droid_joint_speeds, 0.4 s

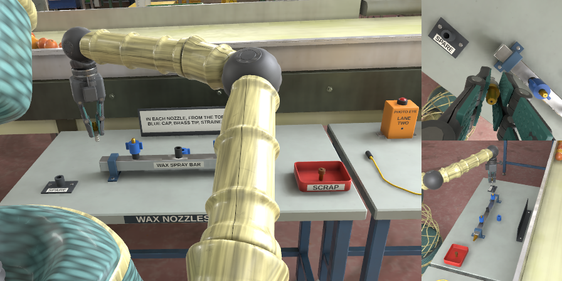R joints 111 2 85 77 -67 -91 -141, 713 253 178, -2 2 -100, 58 -81 -2, 15. Torso joints 450. Camera -160 -287 623, 86 21 -46, 21 -98 -5

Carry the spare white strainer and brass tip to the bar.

[-0.02, 0.34, -0.03, 0.17, -0.06, -0.03, -0.17, 1.00, 0.001]
